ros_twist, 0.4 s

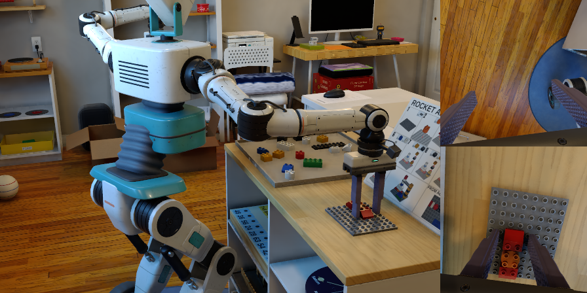R 189 -694 25, 0 1 -100, -90 44 0, 50. L 383 503 239, 0 0 -100, 0 -100 0, 128. Base. Camera -940 -1388 640, 63 71 -32, 74 -67 -3

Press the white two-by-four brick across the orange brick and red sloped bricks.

right_twist: {linear: {x: 0.001, y: 0.006, z: 0.060}, angular: {x: 0.00, y: 0.00, z: 0.00}}
right_gripper: {position: 0.050}
left_twist: {linear: {x: 0.000, y: 0.000, z: 0.000}, angular: {x: 0.00, y: 0.00, z: 0.00}}
left_gripper: {position: 0.128}
cmd_vel: {linear: {x: 0.000, y: 0.000}, angular: {z: 0.000}}
